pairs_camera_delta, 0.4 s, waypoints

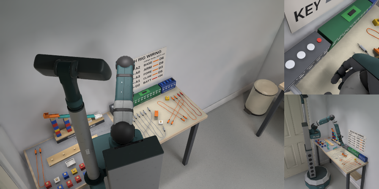R -130 127 1792, -51 71 50, 65 -6 76, 11, tips 18 29 107, 18 66 108, 6 43 71. Base. Camera 1449, 1 -70 -71

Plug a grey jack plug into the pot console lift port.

position x=+82 y=+9 z=+9 rotation rx=+19.7 ry=-1.7 rz=-18.5 grip=+1 thumb thumb_x=+0 thumb_y=-1 thumb_z=+0 index index_x=-1 index_y=+1 index_z=+0 middle middle_x=+0 middle_y=+0 middle_z=+2 | base forward=+0 left=+0 turn_left=+0.0
